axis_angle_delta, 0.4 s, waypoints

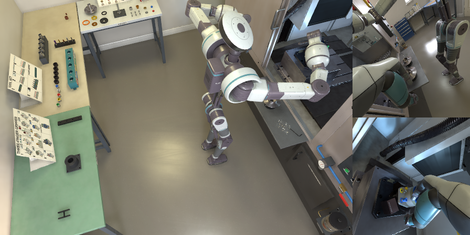R 797 115 337, 40 -24 -88, 53 85 1, 29, tips 21 24 153, 22 92 155, 9 54 93. L 369 419 201, 2 1 -100, -6 100 1, 19, tips 22 -31 153, 23 -85 155, 9 -55 93. Base. Camera -615 -1071 1805, 11 52 -84, 96 -28 -5

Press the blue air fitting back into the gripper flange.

right position: 0.0 0.0 -0.4; rotation: -0.32 -0.19 -0.93 0.1; gripper: 2.9; thumb: 0.0 0.0 0.0; index: 0.0 0.0 0.0; middle: 0.0 0.0 0.1
left position: 0.0 0.0 0.0; rotation: -0.14 0.99 0.00 0.6; gripper: 1.8; thumb: 0.0 0.0 0.0; index: 0.0 0.0 0.0; middle: 0.0 0.0 0.0
base: -0.1 0.0 0.0
